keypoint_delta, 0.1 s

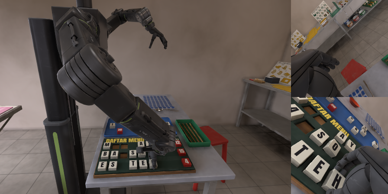R 43 448 503, -1 100 0, -12 0 99, 31, tips 13 15 105, 20 59 105, 5 59 106, -9 36 47, -18 35 43. L 78 12 1012, 0 100 0, -99 0 -11, 81, tips 13 10 103, 18 -89 104, 3 -90 105, -11 -90 102, -24 -88 86. Base. Camera 482, 1 32 95, 100 -3 0

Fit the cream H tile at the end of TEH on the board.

R500500500498500514502500486t501504500i500497500m501498499r500500500l500500500 L500500500500500500500500500 B500500500
